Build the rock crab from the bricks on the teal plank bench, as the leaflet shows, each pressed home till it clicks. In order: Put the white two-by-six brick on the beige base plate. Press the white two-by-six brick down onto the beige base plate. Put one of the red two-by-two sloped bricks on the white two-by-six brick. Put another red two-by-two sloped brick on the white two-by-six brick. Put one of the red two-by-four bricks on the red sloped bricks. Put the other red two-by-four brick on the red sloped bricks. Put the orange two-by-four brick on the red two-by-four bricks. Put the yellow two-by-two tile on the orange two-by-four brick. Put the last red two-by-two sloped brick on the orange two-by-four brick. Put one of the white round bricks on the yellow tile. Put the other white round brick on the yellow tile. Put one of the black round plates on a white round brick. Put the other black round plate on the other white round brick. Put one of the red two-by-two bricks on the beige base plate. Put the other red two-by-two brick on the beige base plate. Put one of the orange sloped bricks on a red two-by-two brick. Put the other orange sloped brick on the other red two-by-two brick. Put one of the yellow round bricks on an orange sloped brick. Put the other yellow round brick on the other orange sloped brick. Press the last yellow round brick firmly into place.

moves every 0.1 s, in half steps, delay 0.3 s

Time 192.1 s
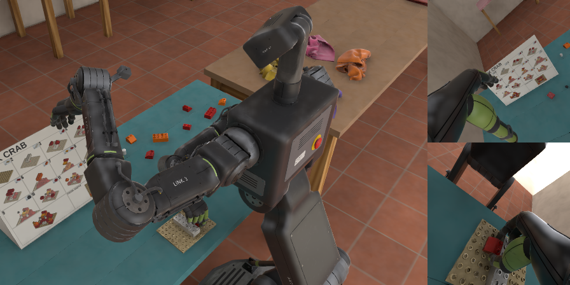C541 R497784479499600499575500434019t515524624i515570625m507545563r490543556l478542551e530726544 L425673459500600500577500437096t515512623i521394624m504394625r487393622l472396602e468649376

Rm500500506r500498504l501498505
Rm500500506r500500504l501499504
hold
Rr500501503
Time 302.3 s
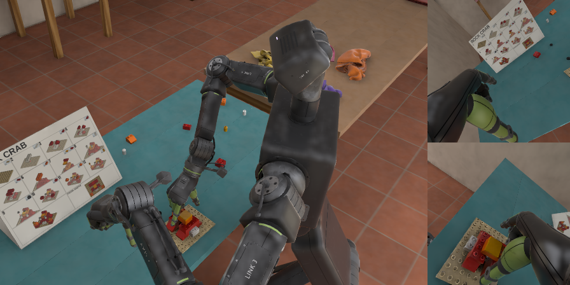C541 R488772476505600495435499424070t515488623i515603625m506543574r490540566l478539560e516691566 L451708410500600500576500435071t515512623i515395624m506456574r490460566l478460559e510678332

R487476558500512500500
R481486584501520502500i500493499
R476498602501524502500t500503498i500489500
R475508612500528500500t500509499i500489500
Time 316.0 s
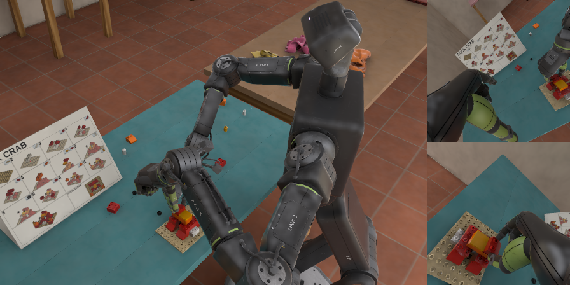C541 R482769481499600500436500423016t516525624i515565625m507545563r490543556l478542551e521691567 L474708437500600500576500435071t515512623i515395624m506456574r490460566l478460559e532677360

R503514505
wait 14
Rt500520494
hold
hold
hold
hold
hold
hold
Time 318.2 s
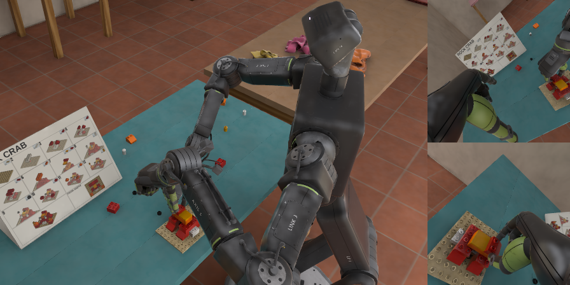C541 R482770481499600500436499423016t516524624i515565625m507545563r490543556l478542551e521692567 L474708437500600500576500435071t515512623i515395624m506456574r490460566l478460559e532678360

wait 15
R501498502500500500500t500513497i502487496
Rt500503499i501497499
R503500501t500498500i500501500
R504498503t500497500i500504500
R504496503t500495500i500508500m500500501r500499501l500500501
R503494501t500495500i500508500m500499505r500498503l500499504
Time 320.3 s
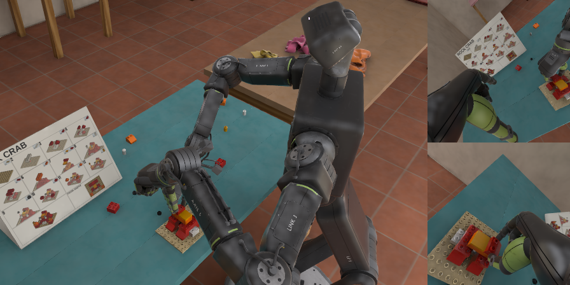C541 R482770481499600500436500423018t516523624i515566625m507545563r490543556l478542551e521692567 L473708437500600500576499435071t515512623i515395624m506456574r490460566l478460559e532678360

R503486501t500498500m500500506r501497505l501497504
R503478501t500500501i500502501m500500506r500498506l501499504
R503478501m500500505
R503480501i500499500m500499505l500500502
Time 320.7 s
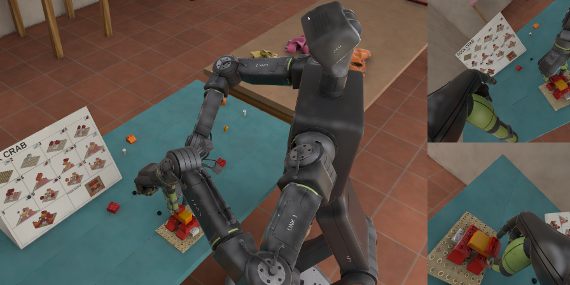C541 R482770481499600500436500423026t515518624i515574625m507545566r490542558l478541553e521692567 L473708437500600500576500435071t515512623i515395624m506456574r490460566l478460559e532677360

R501486502r500500502l500500502
Rr500500502
Rr500500502l500500502
Rr500500502
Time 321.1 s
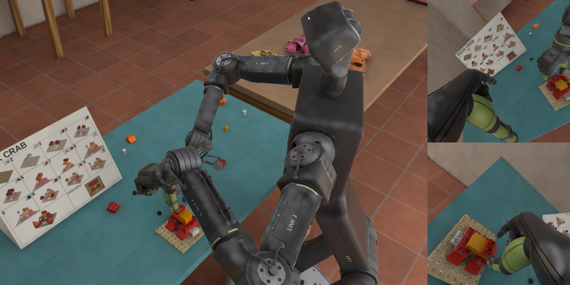C541 R482766481499600500436499423026t515519625i515574626m507544573r490540563l478540556e521689568 L473708437500600500576500435071t515512623i515395624m506456574r490460566l478460559e532677360

hold
Rt500499500i500503500m500500502
Rt499491501i502512502m499502516
Rt499480501i504519501m498516537
Rt500473499i505525499m499547547l501500501
Rt501478497i506517498m501558533
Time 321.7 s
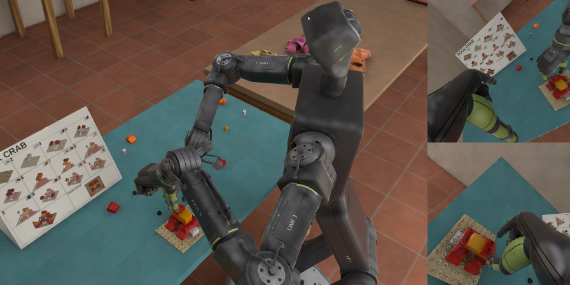C541 R482765481499600500436499423026t515518625i515576625m507544575r490540566l478540559e521689568 L473708437500600500576500435071t515512623i515395624m506456574r490460566l478460559e532677360

Ri505512497m502543513
Rm501523501l500499500
hold
Ri501501500m500504500
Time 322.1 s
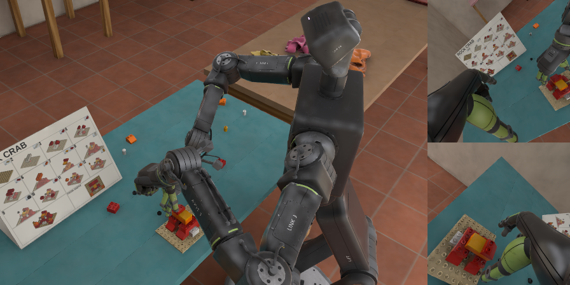C541 R482765481499600500436499423091t515491624i521602625m506593625r490540566l479540559e521689568 L473708437500600500576500435071t515512623i515395624m506456574r490460566l478460559e532677360

hold
hold
hold
hold
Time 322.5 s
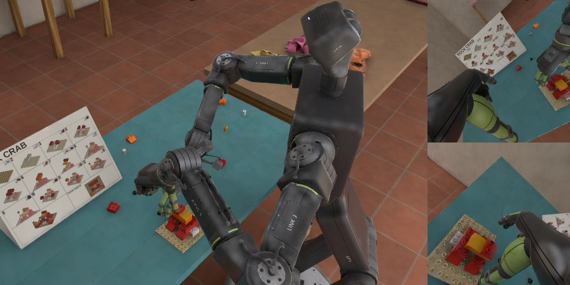C541 R482765481499600500436499423096t516488623i524606624m506606625r490540566l478539559e521689568 L473708437500600500576500435071t515512623i515395624m506456574r490460566l478460559e532677360

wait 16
R505480504t499518502i500484501m500488500
R505464513500502500500
R505464545500512500500t500516501i500487500m500488500
R509476579500524500500t500511500i500489500m500488500
R512488606500536500500t500513500i500487500m500488500
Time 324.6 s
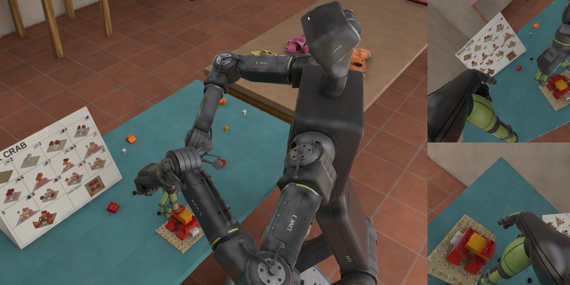C541 R483763481499600500436499423086t515497624i524596626m506600625r490540566l478539559e521686570 L473708437500600500576500435071t515512623i515395624m506456574r490460566l478460559e532677360

R513496621500544500500t500515500i500488500m500488500
R515504625500550500500i500488500m500488500
R515508625500554500500t500502500i500495500m500488500
R512508624500558500500t500502500i500495500m500495500
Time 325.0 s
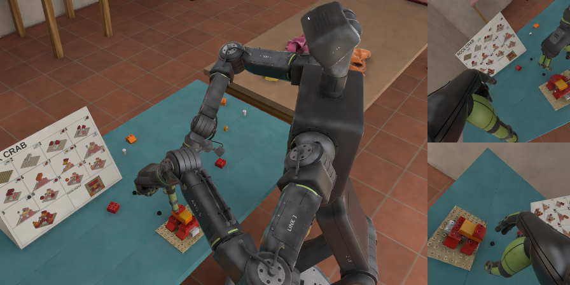C541 R484759496499600500424499435058t515512625i524583625m506587625r490540566l478539559e527686582 L473708437500600500576500435071t515512623i515395624m506456574r490460566l478460559e532677360

R513508626500562500500t500502500m500495500
R513508626500564500500t500505499i499496500m500499500r500500499
R516508627502566499500t500502500i500499500m500497500r500501500
R522508626502568499500m500499500r500501500e555496532
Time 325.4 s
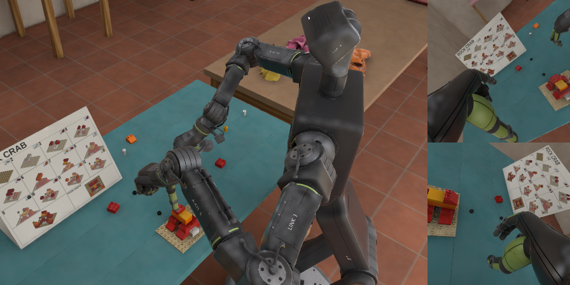C541 R487760524499600500404499471038t515520625i524572625m506573625r490540566l478539559e543689598 L474708437500600500576500435071t515512623i515395624m506456574r490460566l478460559e533677359

R529508625500568500500t500499500r500500501
R537508620500568500500
R545508617500570500500
R554508614500570500500
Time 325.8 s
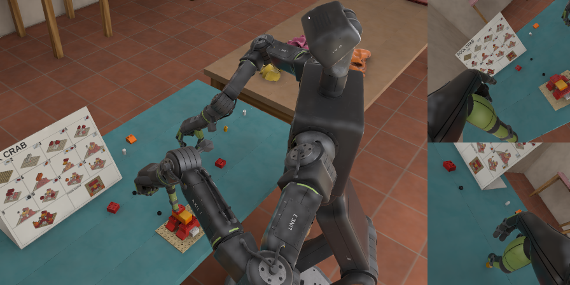C541 R490762552499600500402499521032t515524625i524570625m506571625r490541566l478539559e558690607 L474708437500600500576500435071t515512623i515395624m506456574r490460566l478460559e533677359

R563508609500570500500
R572508605501568497500
R576508603499568498500
R577508600500566500500
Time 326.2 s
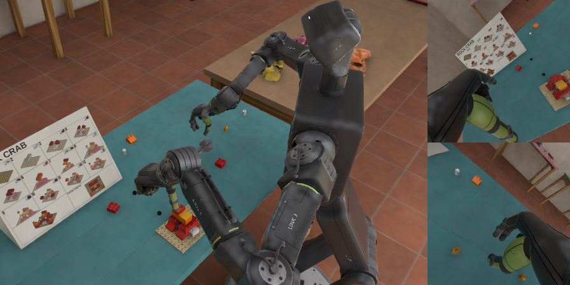C541 R500764578499600500426500567032t515523624i524570625m506571625r490540567l478539559e571690612 L474708437500600500576500435071t515512623i515395624m506456574r490460566l478460559e533677359

R580508598502562499500
R580508598502560499500
R580508598500556500500
R578510599500552500500
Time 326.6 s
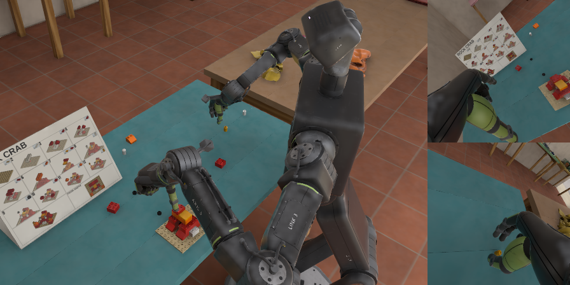C541 R518767603499600500475500597032t515523624i524570625m506571625r490540567l478539559e586686616 L474708437500600500576500435071t515512623i515395624m506456574r490460566l478460559e533677360

R576512596499550498500
R570520588499542498500
R560526573500532500500 L502498499
R538532543502520499500
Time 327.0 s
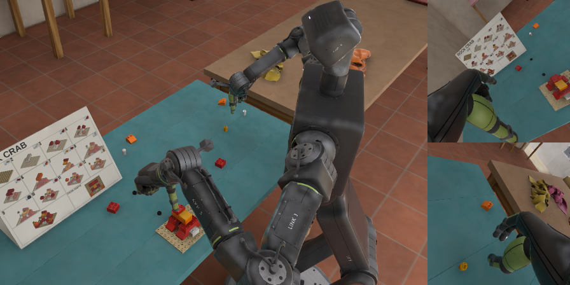C541 R533769622499600500512500599032t515523624i524570625m506571625r490540567l478539559e595683617 L474708437500600500576500435071t515512623i515395624m506456574r490460566l478460559e532677360

R515532517502510499500
R504520503
R502506499
hold
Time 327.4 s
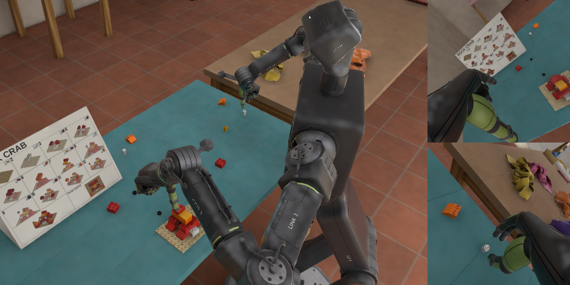C541 R546775638500600499537500593032t515523624i524570625m506571625r490540567l478539559e599682617 L474708437500600500576500435071t515512623i515395624m506456574r490460566l478460559e532677360

hold
hold
hold
R499496498
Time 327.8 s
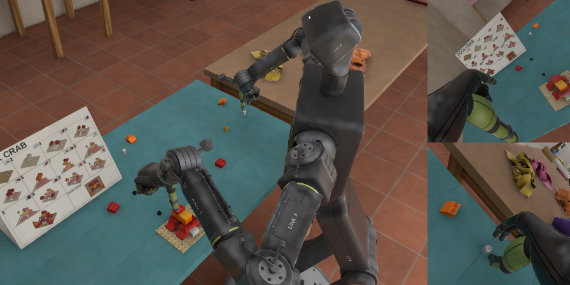C541 R546778638500600500538500592032t515523624i524570625m506571625r490540567l478539559e598683616 L474708437500600500576500435071t515512623i515395624m506456574r490460566l478460559e532677360

R498496496
hold
hold
hold
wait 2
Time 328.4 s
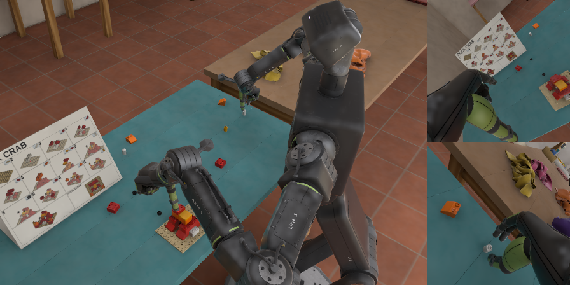C541 R546778638500600500538500592032t515523624i524570625m506571625r490540567l478539559e597683616 L474708437500600500576500435071t515512623i515395624m506456574r490460566l478460559e532677360

R502508499
R502520499
R503528501
R502532499501500502500e479510499
R502526499
R502516499
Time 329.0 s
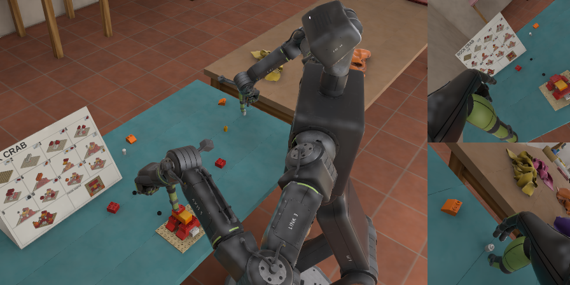C541 R546782638500600500538500592032t515523624i524570625m506571625r490540567l478539559e596685616 L474708437500600500576500435071t515512623i515395624m506456574r490460566l478460559e532677360

R504508498
hold
hold
hold
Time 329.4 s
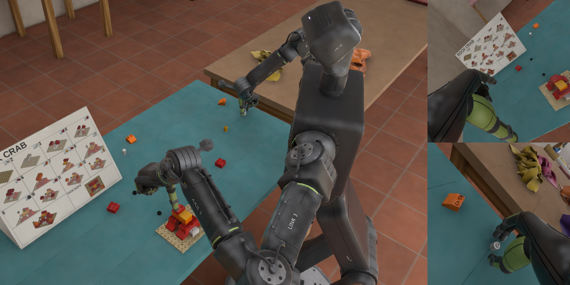C541 R546786638500600500538500592032t515523624i524570625m506571625r490540567l478539559e593686616 L474708437500600500576499435071t515512623i515395624m506456574r490460566l478460559e532678360

R502498499500502500500t500505500i500495500m500495500
R502498499499502498500
Ri500495500m500495500
R502496499t500504500i500495500m500495500
Rt500504500i500495500m500495500
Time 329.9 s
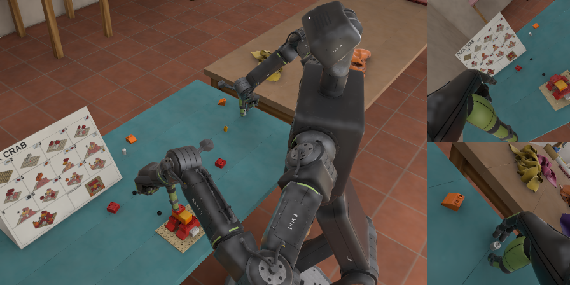C541 R546786638500600500539500592028t515525624i524568625m506568625r490540567l478539559e593686616 L474708437500600500576500435071t515512623i515395624m506456574r490460566l478460559e532678360

Rt500504500i500495500m500495500
Rt500504500i500494500m500495500
Rt500504500i500494500m500495500
Rt500504500i500494500m500495500
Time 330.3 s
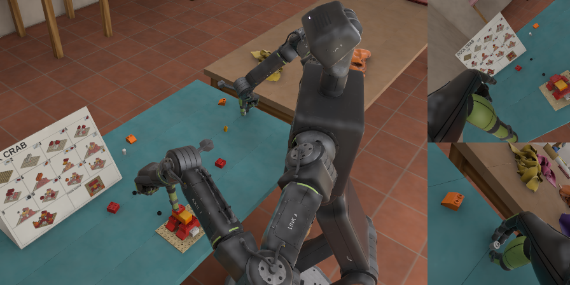C541 R546786638500600500539500592017t515530624i524562626m506562625r490540567l478539559e593686616 L474708437500600500576500435071t515512623i515395624m506456574r490460566l478460559e532678360

Rt500501500i499497500m500499500
Rt500507498i499497498m500497498r500500499
Rt501514495i498494497m500494496r500500497l501501498
Rt502518494i498492497m500492496
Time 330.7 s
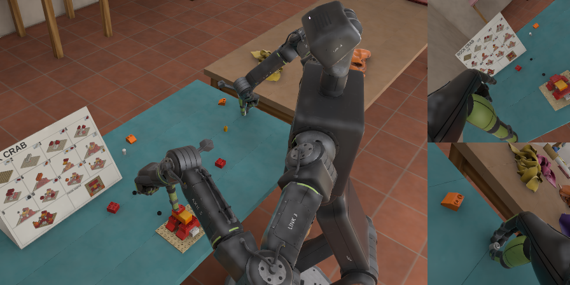C541 R546786638500600500539500592009t515533625i525556626m506558626r490540567l478539559e593686616 L474708437500600500576500435071t515512623i515395624m506456574r490460566l478460559e532678360

Ri498492497r500500497l501501497
Ri498491497r500500497
Rm499492496r500500497l500500498
Rr500500497l500500498
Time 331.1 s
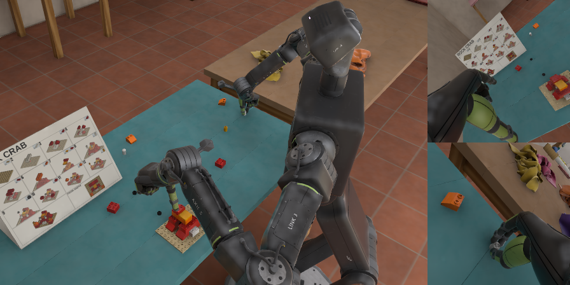C541 R546786638500600500539500592007t515535624i524556626m507557625r490540564l479540557e593686616 L474708437500600500576500435071t515512623i515395624m506456574r490460566l478460559e532678360

hold
Rr500500497l500501498
hold
R502492499m500492497r500501497l500501498
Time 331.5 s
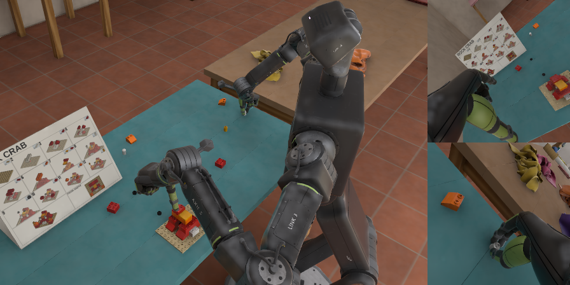C541 R546786638500600500539500592007t515535624i524556626m506557625r490540561l479540555e593686616 L474708437500600500576500435071t515512623i515395624m506456574r490460566l478460559e532678360

R502476499
R499458489500498500500
R489448461500490500500r500501499l500501499
R479448430500480500500
R469458401500470500500
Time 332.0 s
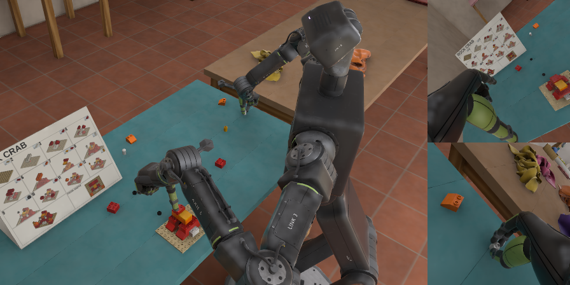C541 R546784638500600500539500592007t515534624i524556626m506557625r490541557l478541552e594686616 L474708437500600500576499435071t515512623i515395624m506456574r490460566l478460559e532678360

R464468386500462500500r499501499
R462476378500458500500
R462480378500456500500
R463482380498454501500
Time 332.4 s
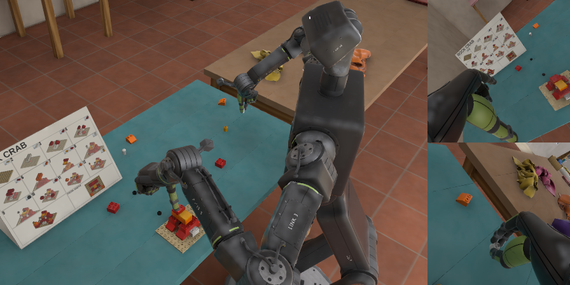C541 R542774624501600500525500597007t515534624i524556626m506557625r490542556l478542551e596683617 L474708437500600500576500435071t515512623i515395624m506456574r490460566l478460559e532678360

R464482379498450501500e441522490
R464482379500448500500
R463480380500448500500
R462482378497446499500
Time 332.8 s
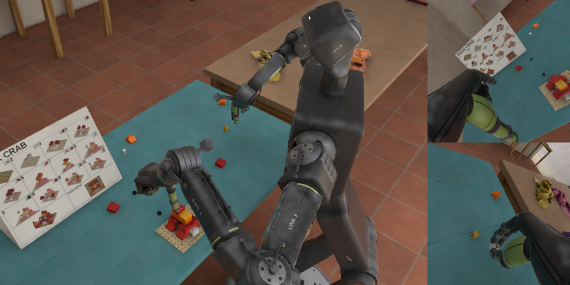C541 R533769598500600500492500600007t515534624i524556626m506557625r490542556l478542551e588688616 L474708437500600500576499435071t515512623i515395624m506456574r490460566l478460559e532678360

R463482380497444499500
R463482382500444500500
R463480382500444500500
R463480382498442501500
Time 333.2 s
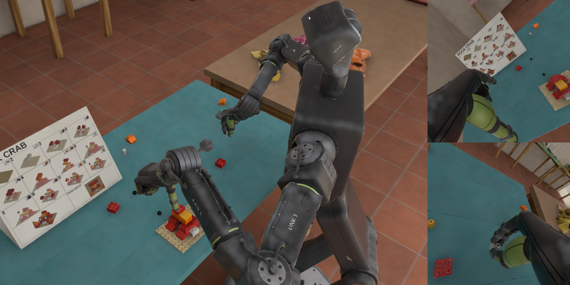C541 R524765571501600500454500589007t515534624i524556626m506557625r490542556l478542551e572694612 L474708437500600500576499435071t515512623i515395624m506456574r490460566l478460559e532678360

R463482382498442501500
R463482380497442499500
R463480380499444498500
R463480382500446500500
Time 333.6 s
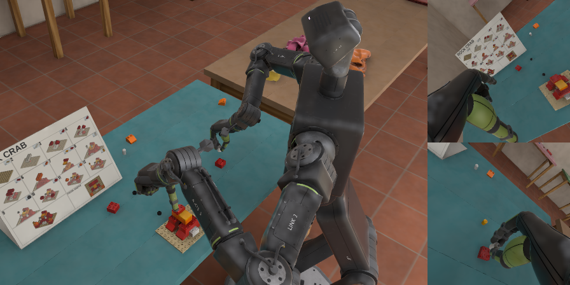C541 R515761545501600500420501561007t515534624i524556626m506557625r490542556l478542551e554698603 L474708437500600500576500435071t515512623i515395624m506456574r490460566l478460559e532678360

R463480382498446501500
R464480383498448501500
R464480383497450499500
R462482382497454499500
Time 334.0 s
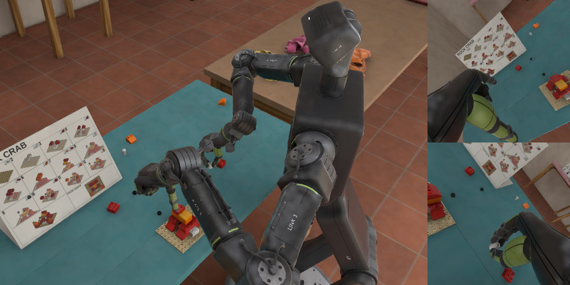C541 R507758518502600501402502522007t515534624i524556626m506557625r490542556l478542551e537698589 L473708437500600500576500435071t515512623i515395624m506456574r490460566l478460559e532678360

R462486382498456501500
R463496384500458500500
R465512394499462498500
R476540423497470499500
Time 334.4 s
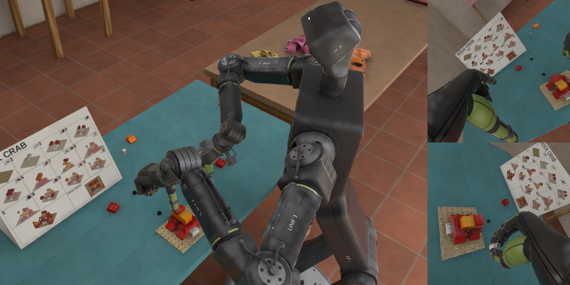C541 R497754489502600501402502480007t515534624i524556626m506557625r490542556l478542551e522693568 L474708437500600500576500435071t515512623i515395624m506456574r490460566l478460559e532678360

R486560455496478502500
R494558485496488502500
R500542500498496501500
R503522505
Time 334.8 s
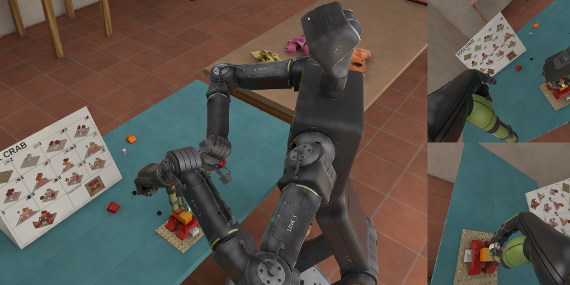C541 R491758469503600502410504456007t515534624i524556626m506557625r490542556l478542551e518694556 L473708436500600500576500435071t515512623i515395624m506456574r490460566l478460559e532678360

hold
R502500504
hold
hold
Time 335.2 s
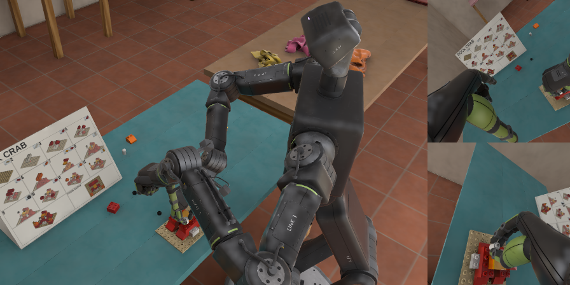C541 R490767467502600501413503451007t515534624i524556626m506557625r490542556l478542551e519698553 L474708437500600500576500435071t515512623i515395624m506456574r490460566l478460559e532678360

hold
R504498503
R505498504
hold
hold
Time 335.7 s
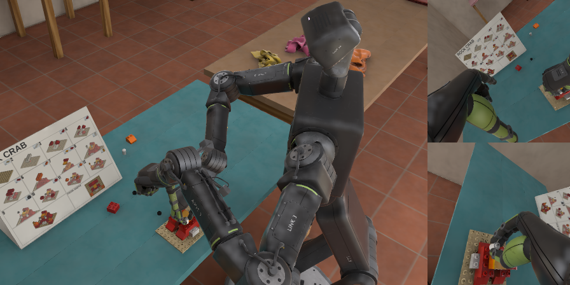C541 R490767467502600501413502451007t515534624i524556626m506557625r490542556l478542551e519699554 L474708437500600500576500435071t515512623i515395624m506456574r490460566l478460559e532678360

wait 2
R503504501499500503500
R502510499496500505500
R503518501
R501520502
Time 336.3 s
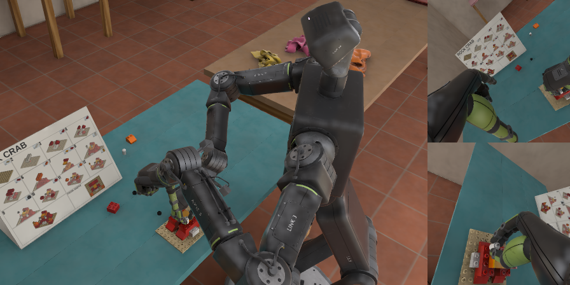C541 R490767467502600501413502451007t515534624i524556626m506557625r490542556l478542551e519699554 L474708437500600500576500435071t515512623i515395624m506456574r490460566l478460559e532678360

R501518502499500503500
R503514501
R501508502
R499506503
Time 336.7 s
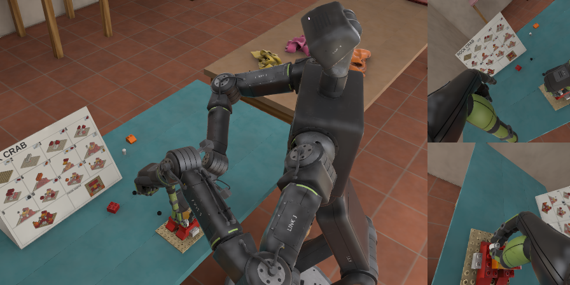C541 R490771467500600499413500451007t515534624i524556626m506557625r490542556l478542551e520702554 L474708437500600500576500435071t515512623i515395624m506456574r490460566l478460559e532678360

R499504503
R499504503
hold
hold
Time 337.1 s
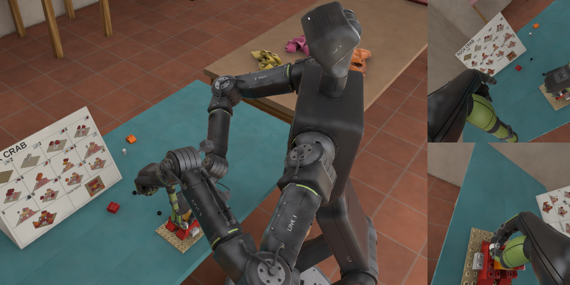C541 R489774467499600499413499451007t515534624i524556626m506557625r490542556l478542551e521703554 L474708437500600500576500435071t515512623i515395624m506456574r490460566l478460559e532678360

Rt500516494i499492497r500501500
hold
hold
hold
